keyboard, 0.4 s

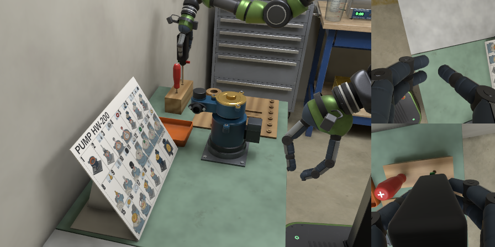R -3 526 1441, -11 99 3, 31 1 95, 36, tips 0 -27 145, 12 26 146, -12 27 146. L 234 446 570, -36 91 -23, -83 -20 51, 13, tips 0 15 145, 12 -14 147, -12 -15 147. Base. Camera 740, 1 52 85, 100 -2 0

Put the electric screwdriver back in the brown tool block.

R> f10 x15 L> x1
